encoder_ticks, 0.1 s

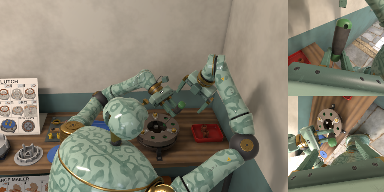R joints 136 27 -68 80 -102 129 24, 491 -77 367, 1 43 -90, 1 -90 -43, 110. L joints 98 32 -51 105 -92 79 131, 504 -8 263, -2 -87 -49, -99 10 -12, 26. Torso joints 168. Base. Camera -337 -536 991, 64 54 -55, 66 -75 2
3598,2357,1270,2959,886,3514,2319,110,3166,2410,1465,3240,1006,2947,3536,26,168,0,0,2048

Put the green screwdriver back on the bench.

3617,2355,1260,2936,887,3532,2296,110,3214,2440,1417,3166,1017,3052,3249,0,168,0,0,2048
